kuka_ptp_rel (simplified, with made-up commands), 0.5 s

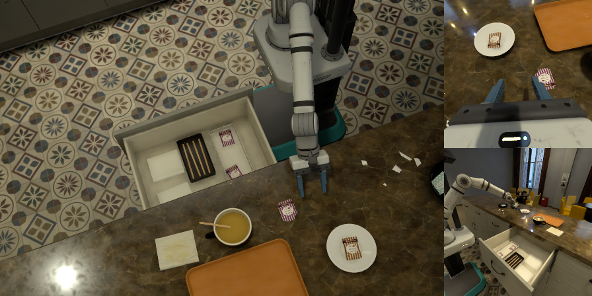R joints -71 33 83 15 26 -21, 272 708 304, 10 63 -77, 99 -15 0, 59. Torso joints 511. Camera 611 1151 1750, -8 -42 -90, -94 33 -7

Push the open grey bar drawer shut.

PTP_REL {A1 8.05, A2 -10.72, A3 18.05, A4 14.47, A5 -1.43, A6 -21.99}
